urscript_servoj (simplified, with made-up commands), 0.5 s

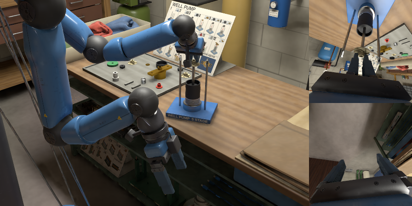R joints 54 -7 133 2 -105 -5, 293 -495 134, 24 -27 -93, 75 66 0, 94. L joints -39 43 71 -43 -102 68, 637 -51 239, 50 45 -74, -67 74 0, 16. Torso joints 686. Base. Camera -105 -1170 794, 40 78 -49, 89 -46 -2
right: servoj([0.9418, -0.1256, 2.3210, 0.0364, -1.8247, -0.0812])
right: rq_move(0)
left: servoj([-0.6892, 0.7447, 1.2469, -0.7483, -1.7880, 1.1804])
left: rq_move(212)
set_torso([0.686])
set_base([0.000, 0.000, 0.0000])

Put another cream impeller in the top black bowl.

right: servoj([0.9415, -0.1250, 2.3200, 0.0362, -1.8245, -0.0811])
left: servoj([-0.6889, 0.6999, 1.1230, -0.7299, -1.6631, 1.2949])
left: rq_move(222)
set_base([0.000, 0.000, -0.0001])
